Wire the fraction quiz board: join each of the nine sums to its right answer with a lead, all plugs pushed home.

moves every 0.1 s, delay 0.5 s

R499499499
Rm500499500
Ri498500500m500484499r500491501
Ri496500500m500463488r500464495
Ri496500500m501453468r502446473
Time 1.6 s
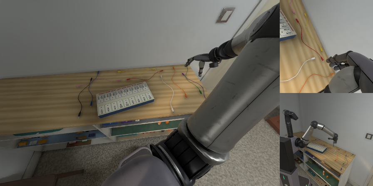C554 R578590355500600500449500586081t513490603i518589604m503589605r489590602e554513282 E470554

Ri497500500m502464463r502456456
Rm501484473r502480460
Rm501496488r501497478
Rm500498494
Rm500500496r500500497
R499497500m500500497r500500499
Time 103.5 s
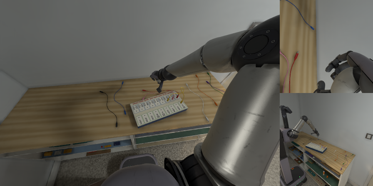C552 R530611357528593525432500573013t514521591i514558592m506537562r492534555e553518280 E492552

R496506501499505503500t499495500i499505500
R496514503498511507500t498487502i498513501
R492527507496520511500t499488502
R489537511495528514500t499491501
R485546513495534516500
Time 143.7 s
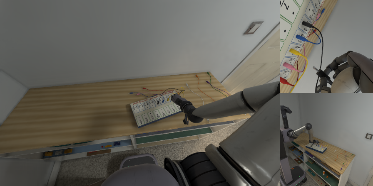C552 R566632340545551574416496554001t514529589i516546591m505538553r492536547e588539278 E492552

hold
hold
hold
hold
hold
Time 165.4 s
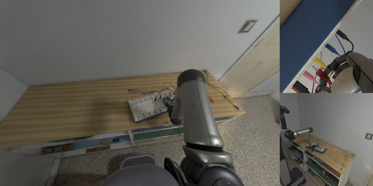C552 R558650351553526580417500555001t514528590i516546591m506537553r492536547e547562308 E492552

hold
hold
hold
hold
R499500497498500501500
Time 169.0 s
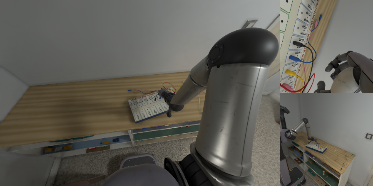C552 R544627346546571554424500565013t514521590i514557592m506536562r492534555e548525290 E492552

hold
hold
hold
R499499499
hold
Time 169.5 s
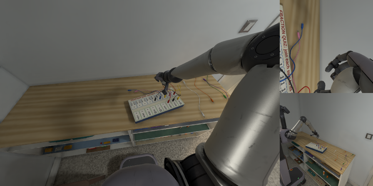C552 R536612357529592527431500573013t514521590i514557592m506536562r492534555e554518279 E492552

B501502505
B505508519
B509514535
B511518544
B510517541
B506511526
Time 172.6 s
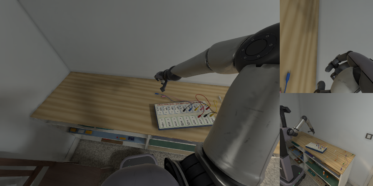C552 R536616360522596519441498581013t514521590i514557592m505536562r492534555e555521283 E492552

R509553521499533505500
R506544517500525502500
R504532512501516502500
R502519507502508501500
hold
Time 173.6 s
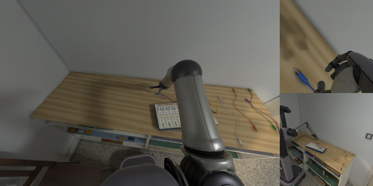C552 R543654375500600500517500599013t514521590i514557592m505536562r492534555e538551306 E492552

R493529501500504500500
R492535501500504500500
R494533500500503500500
R497526499
R499516499
R499508499t500504500i500496500
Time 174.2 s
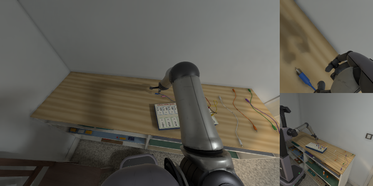C552 R542657376500600500519500598013t514521590i514557592m506536562r492534555e537554307 E492552

Ri500495500
R499501499t501504500i501495500
Rt501503500i501495500
R499499499i500495500
R499498499t500502500i500495500
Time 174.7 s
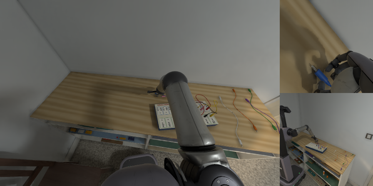C552 R541669376500600500522500597013t514521590i514557592m505536562r492534555e533565309 E492552

R499496499t500502500i501495500
R500492499t500499500i500499500
R500489499t500505497i501494496m500500499r500500499
R500490499t501512493i502489492m500500497r500500497
Rt502517491i503486490
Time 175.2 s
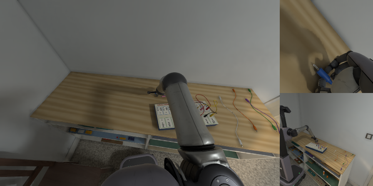C552 R541670376500600500522500597005t515526590i515550592m506536562r492534555e534566309 E492552

Rt502515492m500500497
Rt502516493i502485491m500500497r500500498
R499499499r500500498
Rt503515493m500500497r500500498
R499494499t503515492i503485490r500500498
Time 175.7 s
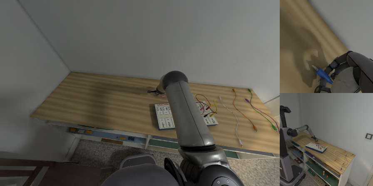C552 R541667376500600500522500597002t515527589i516547591m506536561r492534554e534564309 E492552

R499484499
R497475495500502500500m500500498r500501498
R493468486500505500500
R489472476500508499500
R486482466500510499500m500501499r499501499
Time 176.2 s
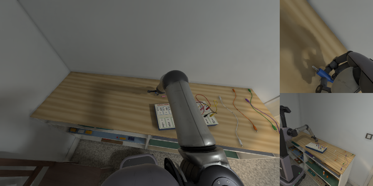C552 R541667376500600500522500597000t514529589i516546591m506536556r492534550e533563309 E492552

R485499463500511499500
R487516466500511500500e480500495
R490526475500510500500e486514501
R495529486e492522505
R497526494500504500500e496521505
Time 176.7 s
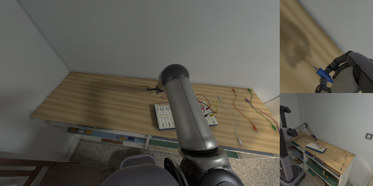C552 R539658372500600500527500596000t514529589i516546591m506536554r492535548e529554306 E492552

R499521498
R499515499
hold
Rt502508497i502492496
Rt500499500i500499500
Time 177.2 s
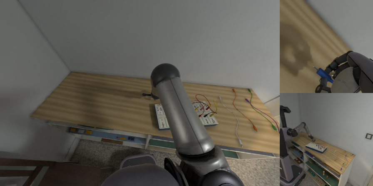C552 R534663361500600500540500592000t514529589i516546591m506537553r491536547e521554304 E492552

Rt500498500i500501500
Rt500498499i498502499
Rt500497500i499503499
Rt499493500i498510499m500499502r500499502
Rt499489501i498513500m500500505r500499504
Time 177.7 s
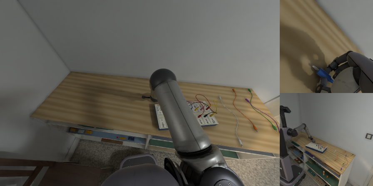C552 R534670360500600500542500591001t514529589i516546591m506537553r491536547e521559305 E492552

Rt500494501i499510500m500499506r501498505
Rm500500505r501499505
Ri500501500m500500504r500499504
R500494499t500501500m500500503r500500503
R500484499
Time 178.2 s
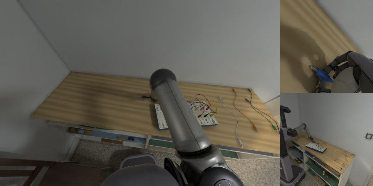C552 R534670360500600500542500591008t514524590i515551591m506537553r491536548e521559305 E492552

R502471500500496500500t500502500i500499500
R506460502500490500500t501507498i501493498m500500499r500500499
R516461506500481500500t500502500i500498500m500500501r500500501
R528471511500473500500t500508498i501493498m500500499r500500499
R537483515500468500500t500499501i500501501m500500501r500500501
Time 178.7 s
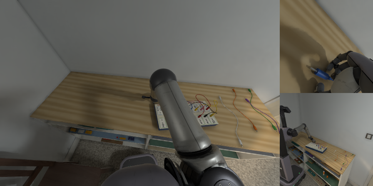C552 R534669360500600500542500591019t514518590i514561591m506537561r492534555e521559305 E492552

R543491517500466500500t500502499i500496499m499500500r500500499
R543495516500469500500t500497501i499503502m500500501r500500501
R539497514501476500500
R529498509501484500500
R516498504i500501500
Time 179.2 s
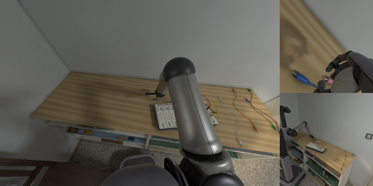C552 R539656362500600500524500597012t514522590i514557590m506536562r492534555e535547304 E492552

R506498502
R501499500
hold
hold
R497508499500502500500
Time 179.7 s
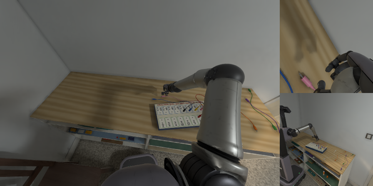C552 R554654369500600500484500599013t514522590i514558592m506536562r492534556e567552300 E492552

R495518499500503500500
R493529499500505500500
R494535498500506500500
R495533498
R497526498
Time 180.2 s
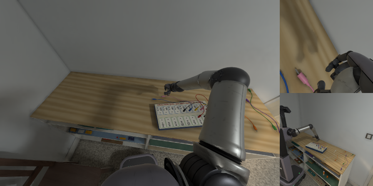C552 R556654369500600500481500598013t514522590i514558591m506536562r492534556e570553299 E492552

R499516499
R499508499t500504500i500496500
R499503499t500505500i500495500
R499501499
Ri501495500
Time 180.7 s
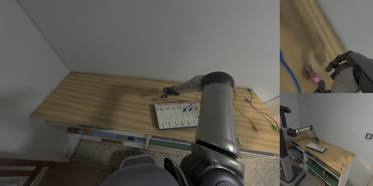C552 R555665369500600500488500599013t514522590i514558591m506536562r492534556e566561303 E492552

R500499499i500495500
R500498499t500501500
R499497499t500502500i500495500
R499493499i501495500
R499489499t501502498i501497498r500500499
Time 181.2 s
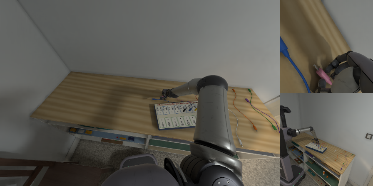C552 R554670369500600500488500599007t514526590i515554591m506536562r492534556e566565304 E492552

R499489499t502509495i502492494m500500498r500500498
Rt502515491i503487490m500500497r500500497
Rt502516492i503486491
Rt502516492i503485491m500500497r500500498
Rm500500497r500500498
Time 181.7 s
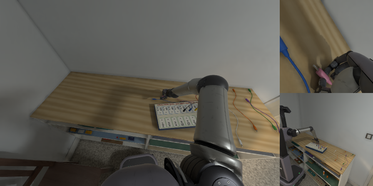C552 R554669369500600500488500599003t514527591i515548592m506536562r492534556e566564304 E492552

Rr500500498
R500493498500499499500m500500497r500500498
R502482495501498498500
R504465491502493494500m500500497r500500498
R506446486503487488500
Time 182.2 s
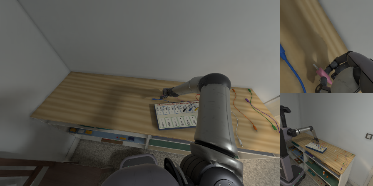C552 R554667369500600500488500599000t515529589i516547591m506536559r492534553e566562304 E492552

R510432484505483482500
R513422484506481477500m500501499r500501498
R516420485508483476500
R518422488508485475500
R518432490508488478500
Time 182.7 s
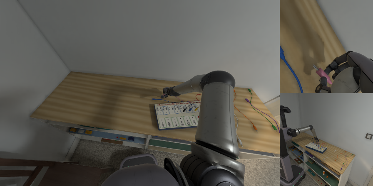C552 R555662367502600501485499599000t515529589i516547591m506537555r492534550e566557302 E492552

R515446493506491482500i503485489r500501499
R510464496504494487500
R505480498
hold
hold
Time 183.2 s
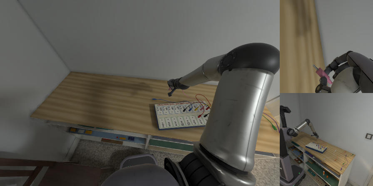C552 R561631362530594514461498592000t515529589i515547591m506537553r492535547e560530291 E492552

hold
hold
B499499499
B494492492
B486480480
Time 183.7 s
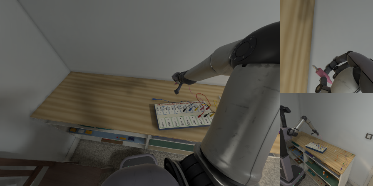C552 R566616361544587523453500588000t514529589i516547591m506537553r492536547e554521283 E492552

B478469469
R506499496501500501500 B473463464
B474464465
B479471472
B489484484
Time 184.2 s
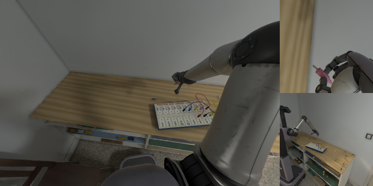C552 R567616361545587523453501588000t514529589i516547591m506537553r492536547e555521282 E492552

B495492491
B492485486
B485471474
B480461465
B478459463
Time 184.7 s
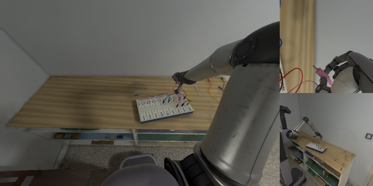C552 R566616361544587524453500588000t514529589i516547591m506537553r492536547e552521284 E492552

B481465469
B488477480
B495492492
hold
hold
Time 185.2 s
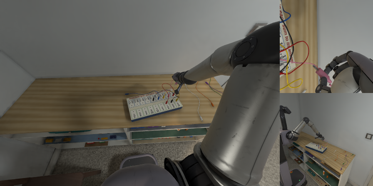C552 R567616361545586523453500588000t514529589i516547591m506537553r492536547e555521282 E492552

hold
hold
hold
hold
hold
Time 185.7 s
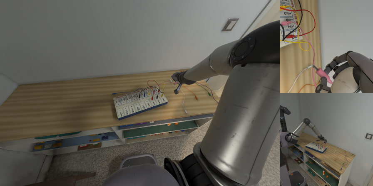C552 R566616361544587524453500588000t514529589i516547591m506537553r492536547e553521283 E492552

hold
hold
R489499496502497499500
R475498491504493498500
R455496486507488497500t503515493i503484489
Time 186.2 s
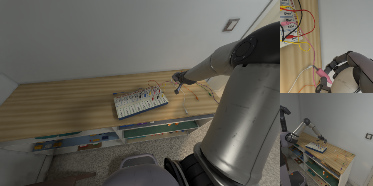C552 R566616361544587523453500588000t514529589i516547591m506537553r492536547e554521283 E492552

R441495481510484495500
R429496477512481494500
R423497474514479493500
R420498473515477491500
R421502472516477490500e442504494
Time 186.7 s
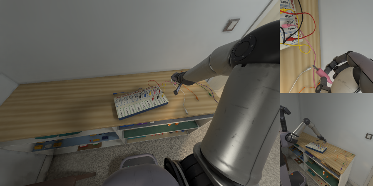C552 R563616360544586526450499587000t514529589i516547591m506537553r492536547e552520283 E492552

R427515474514478489500e451515505
R439532477512481488500e469527523
R466551489511489485500e487545545
R493564502511498483500e494563556
R511564514513504484500e495571554
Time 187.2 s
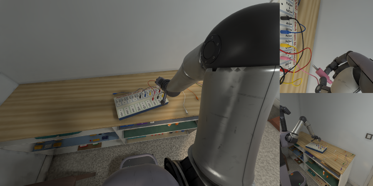C552 R535614352541575552428491569000t515529590i516547591m506537553r492536547e533517279 E492552

R515555518514506486500e499570544
R513540517512505490500e500556529
R510528514508503494500e502540518
R506516509504502497500e501522509
R503507504
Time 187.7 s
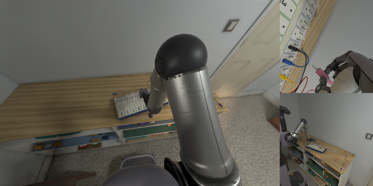C552 R514628346540555573413496550000t515529590i516547591m506537553r492536547e520530291 E492552

hold
hold
hold
R498504497503500498500
R497508496506500496500
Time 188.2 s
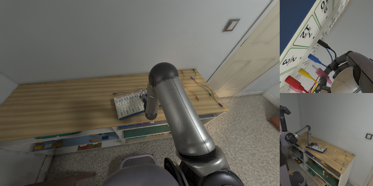C552 R519645353551538577416500555001t515529590i516547591m506537553r492536547e520552303 E492552

R497511495507500495500e494523504
R498510497507499496500e499521505
R499509498504500497500e504516505
R500507499e508511505
R500505499e506507503
R499504499e504504502
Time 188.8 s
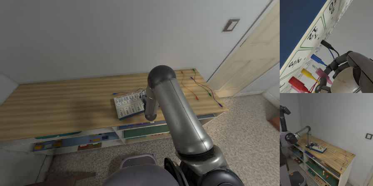C552 R519647353552534578417500556001t515529590i516547591m506537553r492536547e519555304 E492552

R498503498
R498502496
hold
hold
hold
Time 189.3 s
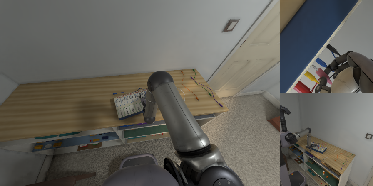C552 R519650352553528580417500555001t515529590i516547591m506537553r492536547e520562306 E492552

hold
R499501497499500501500
R498501496497500502500
R498502496496500502500
R499503496496500502500
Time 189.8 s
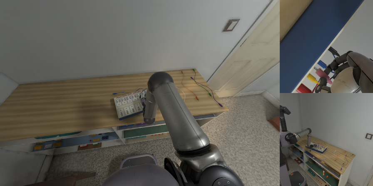C552 R518651352553528580417500555001t515529590i516547591m506537553r492536547e520563306 E492552

R500505497496500503500
R500507497496500503500
R500507498
R500508498
R501508498
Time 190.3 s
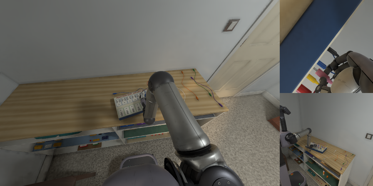C552 R518651351553530579417500556001t515529590i516547591m506537553r492536547e520562306 E492552

R501508498
hold
R501505498
hold
hold
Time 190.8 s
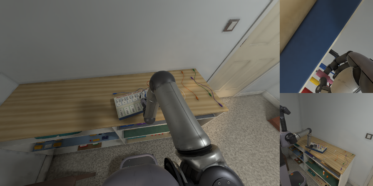C552 R518653351552535578417499555001t514529590i515547592m506537553r492536547e521562307 E492552

hold
Re509503503
Re518504505
Rt503513494i503486490e523505506
R501502499t501505498i501493496
R500499499t500499500i500501500
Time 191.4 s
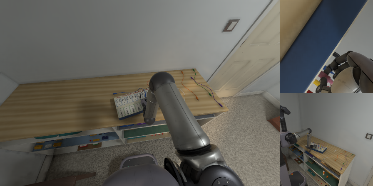C552 R518654351552535578417499555001t514529590i515547592m506537553r492536547e522563307 E492552

R496497494t500498500i500501500e503497500
R492494488t501497500i500502500e499496499
R488491482t500496501i500503500e495494498
R486487480t500493500i499509499m500499503r500499503e495491498
R487483483t500495500m500500505r500498505e495487497
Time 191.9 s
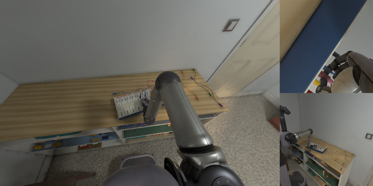C552 R518654351552535578417499556001t513529590i515548592m506537553r492536547e527564308 E492552

R490478489500500500500i499505500m500500505r500498507
R490467494495502504500m500500505
R488454499488504508500m499500504r500500504
R484445507480507514500m499500503
R481441515475509519500m500500502e545431468
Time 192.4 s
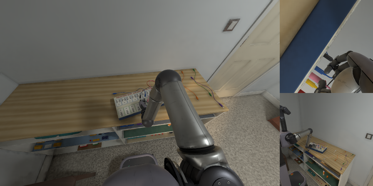C552 R514651345552536578417500556010t514523590i515554592m506537555r492535548e527562307 E492552

R477443525472510523500e545444467
R475447533471510525500
R474453537473509525500e516471476
R474458537476508524500e500481483
R477465532482506520500e491488490
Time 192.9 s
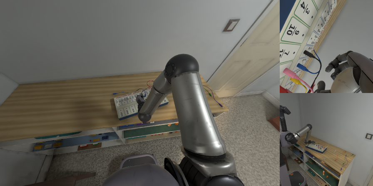C552 R509636344552552568420501560013t514521590i514557592m505537561r492534555e531544303 E492552

R481472526489504515500
R488482516494502509500
R494490508
hold
hold
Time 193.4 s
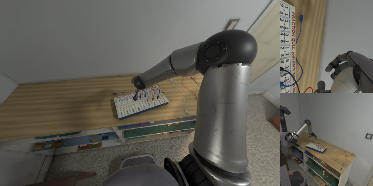C552 R500617357536587533430502571013t514521590i514557592m506537562r492534555e542527291 E492552

hold
hold
hold
hold
R500501499
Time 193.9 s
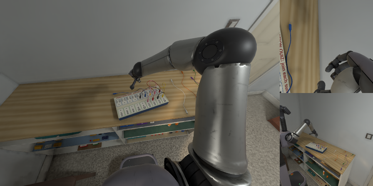C552 R496611362527593526431500573013t514521590i514557592m506537562r492534555e540526290 E492552

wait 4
B501495500
B502486500
B504474500
B505462500
B506452500
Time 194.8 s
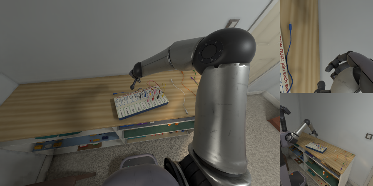C552 R496612362527593526431500573013t514521590i514557592m506537562r492534555e540526290 E492552

B508445501
B509441501
B509438500
B509437500
B508438500
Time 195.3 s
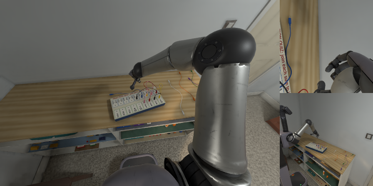C552 R496612362528593526432500573013t514521590i514557592m506537562r492534555e542526291 E492552

B508443500
B507450500
B506458501
B504468501
B503480500
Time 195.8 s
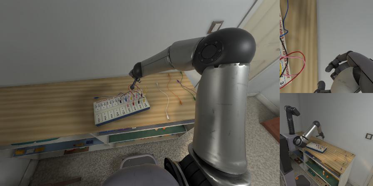C552 R496612362527593526432500573013t514521590i514557592m506537562r492534555e540526290 E492552

B501491500
hold
hold
hold
hold
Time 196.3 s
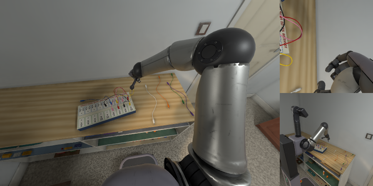C552 R495612362527593526431500573013t514521590i514557592m506537562r492534555e539526290 E492552

R505504492499496500500
R509509482497490500500
R517515468495484501500
R524521457493478502500
R529527448491474501500
